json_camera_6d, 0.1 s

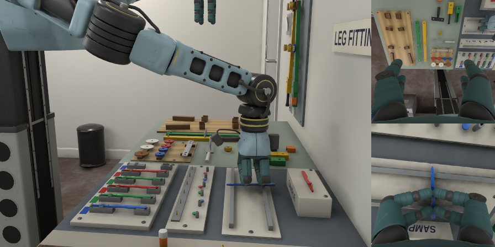R 148 143 784, 1 97 22, 3 -22 97, 0, tips 19 -8 109, 19 7 109, -19 7 108, -19 -8 108. L 59 -309 1041, 1 97 23, -13 23 -97, 112, tips 19 66 131, 19 -66 131, -19 -66 131, -19 66 131. Base. Camera 316, -1 -97 -23
{"right": {"position": [0.148, 0.143, 0.784], "rotation": [-0.999, 0.004, 0.035, 0.033, -0.223, 0.974], "gripper": 0.000, "thumb": [0.019, -0.008, 0.109], "index": [0.019, 0.007, 0.109], "middle": [-0.019, 0.007, 0.108], "ring": [-0.019, -0.008, 0.108]}, "left": {"position": [0.059, -0.309, 1.041], "rotation": [0.992, 0.020, -0.127, -0.129, 0.226, -0.966], "gripper": 0.112, "thumb": [0.019, 0.066, 0.131], "index": [0.019, -0.066, 0.131], "middle": [-0.019, -0.066, 0.131], "ring": [-0.019, 0.066, 0.131]}, "base": [0.000, 0.000, 0.000]}

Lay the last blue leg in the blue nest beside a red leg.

{"right": {"position": [0.147, 0.142, 0.784], "rotation": [-0.999, 0.004, 0.035, 0.033, -0.223, 0.974], "gripper": 0.000, "thumb": [0.019, -0.004, 0.107], "index": [0.019, 0.003, 0.106], "middle": [-0.019, 0.003, 0.107], "ring": [-0.019, -0.004, 0.106]}, "left": {"position": [0.059, -0.309, 1.041], "rotation": [0.992, 0.019, -0.128, -0.129, 0.227, -0.965], "gripper": 0.112, "thumb": [0.019, 0.066, 0.131], "index": [0.019, -0.066, 0.131], "middle": [-0.019, -0.066, 0.131], "ring": [-0.019, 0.066, 0.131]}, "base": [0.000, 0.000, 0.000]}
